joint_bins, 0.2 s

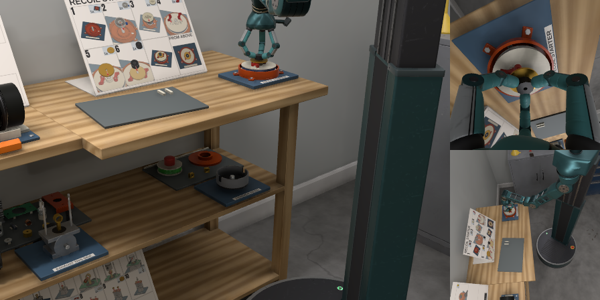R joints 77 33 65 -13 -71 -154, 179 -499 65, 3 17 -99, 21 96 17, 24, tips 0 -20 135, 18 10 135, -18 10 135. Torso joints 782. Base. Camera 351 1373 555, -3 -92 -40, -100 3 2

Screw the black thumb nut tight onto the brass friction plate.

124 133 118 98 108 204 14 128 129 127 127 128 128 129 127 128 128 128 128 128
